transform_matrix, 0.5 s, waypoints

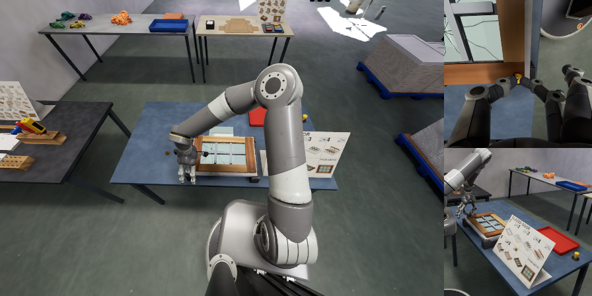R 339 407 926, 0 1 -100, -100 -8 0, 3, tips 0 -13 172, 30 96 176, 0 13 175, -30 95 176. Base. Head 11 57. Camera 8 170 1680, 53 11 -84, 19 -98 0
matrix: 0.076 -0.997 0.003 0.339 -0.997 -0.076 0.009 0.407 -0.008 -0.004 -1.000 0.926; gripper: 0.003; thumb: 0.000 -0.013 0.172; index: 0.030 0.096 0.176; middle: 0.000 0.013 0.175; ring: -0.030 0.095 0.176
base: 0.000 0.000 0.000
head: 0.194 0.996

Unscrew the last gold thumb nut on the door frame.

matrix: 0.101 -0.995 0.001 0.342 -0.995 -0.101 0.003 0.406 -0.003 -0.002 -1.000 0.920; gripper: 0.035; thumb: 0.000 -0.032 0.177; index: 0.030 0.123 0.158; middle: 0.000 0.029 0.179; ring: -0.030 0.124 0.158
head: 0.193 0.996
